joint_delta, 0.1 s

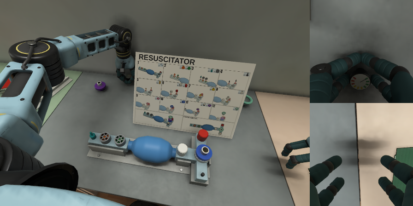R joints 95 70 -101 112 -90 84 -62, 439 -301 75, 0 0 -100, 24 -97 0, 54, tips 19 -35 131, 19 35 131, -19 34 131, -19 -35 131. L joints 88 46 -101 56 -85 79 126, 582 390 30, 0 1 -100, -43 90 1, 0, tips 19 6 130, 19 -7 131, -19 -25 131, -19 21 131. Torso joints 613. Base. Camera 124 32 528, 58 27 -77, 42 -91 0

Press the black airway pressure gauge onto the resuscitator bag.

R502501501501501502500501t500500500i500500500m500500500 L555537478559512528409501t500498499i500504498m500504499r500496499 T498 B500500500
